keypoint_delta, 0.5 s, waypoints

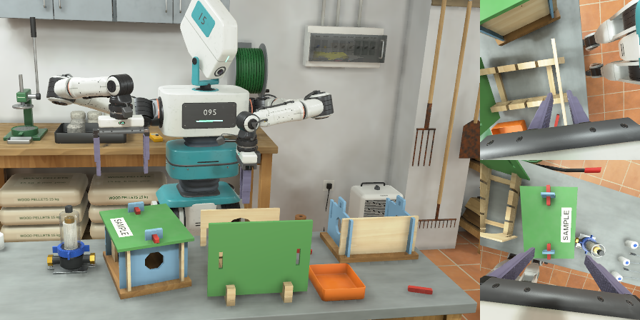R -340 481 1498, 0 100 0, -96 0 -29, 128. L 38 602 1621, 0 100 1, -17 -1 99, 35. Base. Camera 1592, 1 28 96, 100 -4 0

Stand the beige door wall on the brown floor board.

R500499500 L495501500498500499498500499 B500500500
